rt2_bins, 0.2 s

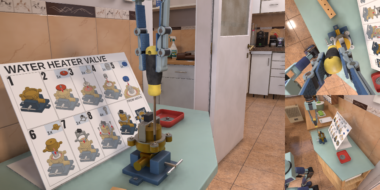R 443 264 1111, 0 -1 -100, 97 -26 0, 31. Base. Camera 240 718 1157, 44 -87 -23, -90 -44 -3

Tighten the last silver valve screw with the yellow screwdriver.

0 128 127 128 128 128 220 214 128 128 128
